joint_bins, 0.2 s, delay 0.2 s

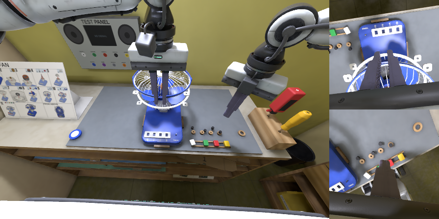R joints 130 47 -122 113 -66 79 95, 410 -219 177, 0 0 -100, -63 -78 0, 0. L joints 113 17 -91 94 -68 94 -102, 412 28 232, 0 1 -100, -1 100 1, 15. Torso joints 353. Camera 148 3 489, 65 3 -76, 4 -100 0

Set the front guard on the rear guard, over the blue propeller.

128 128 128 128 128 128 128 0 127 128 127 129 127 127 129 0 128
